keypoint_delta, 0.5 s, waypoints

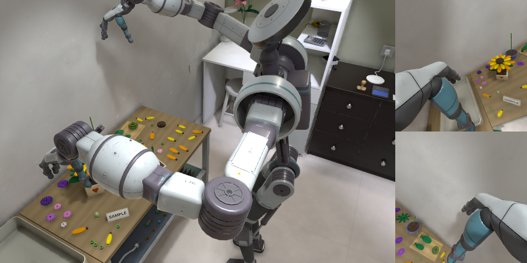R -393 638 1474, 0 100 0, -95 0 31, 119, tips 21 -14 152, 30 130 154, 6 130 155. L -428 796 710, 2 100 -1, 92 -3 -39, 119, tips 21 14 152, 30 -130 154, 6 -130 154. Base. Camera 1271, 0 64 77, 100 0 0

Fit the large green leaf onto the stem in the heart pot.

R500500500t500500500i500500500 L540655617474501461524500539 B500500500
